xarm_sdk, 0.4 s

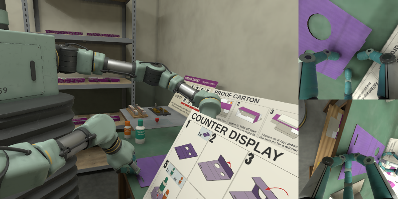R 381 219 20, 10 58 -81, 68 55 48, 0, tips 0 -6 145, 7 4 145, -7 4 145. L 555 444 1, -5 -7 -100, -35 94 -5, 48, tips 0 32 133, 27 -16 132, -28 -16 132. Base. Camera 730 -273 413, -50 84 -22, 86 52 3
right.set_servo_cartesian([381.1, 219.0, 19.8, 149.3, -19.9, 140.6])
right.set_gripper_position(0)
right.move_thumb(0.0, -6.2, 145.4)
right.move_index(7.2, 4.1, 144.8)
right.move_middle(-7.2, 4.1, 144.8)
left.set_servo_cartesian([555.0, 444.3, 1.1, -177.3, -4.2, -159.6])
left.set_gripper_position(284)
left.move_thumb(0.0, 31.9, 132.6)
left.move_index(27.0, -16.0, 132.4)
left.move_middle(-27.8, -15.8, 132.3)
base.move(0.0, 0.0, 0.0)

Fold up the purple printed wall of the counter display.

right.set_servo_cartesian([380.9, 219.0, 12.0, 149.3, -19.9, 140.6])
right.move_thumb(0.0, -4.8, 144.2)
right.move_index(0.6, 0.8, 141.2)
right.move_middle(4.5, -3.5, 137.5)
left.set_servo_cartesian([548.5, 436.2, -1.0, -177.3, -4.3, -159.7])
left.set_gripper_position(285)
left.move_thumb(0.0, 31.5, 132.5)
left.move_index(27.5, -16.5, 132.5)
left.move_middle(-28.1, -15.9, 132.5)
